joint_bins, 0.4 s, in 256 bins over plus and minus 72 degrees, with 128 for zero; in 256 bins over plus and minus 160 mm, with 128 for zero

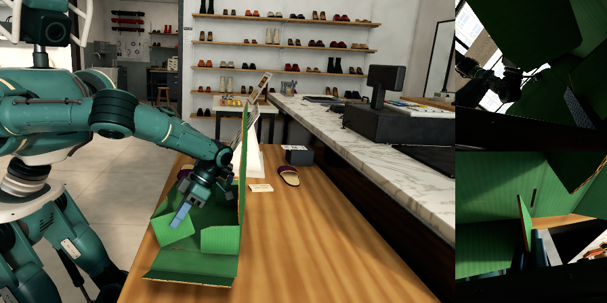R joints 98 7 -123 68 -59 97 -149, 437 -104 67, -45 -33 -83, 41 -90 13, 2. L joints 56 55 -77 83 -13 58 -77, 485 147 115, 7 -99 -9, 86 10 -50, 106. Torso joints 354. Base. Camera 675 -894 484, -13 96 -26, 99 15 5

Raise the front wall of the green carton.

124 125 128 118 130 135 122 7 128 128 128 128 128 128 128 247 128 128 128 128
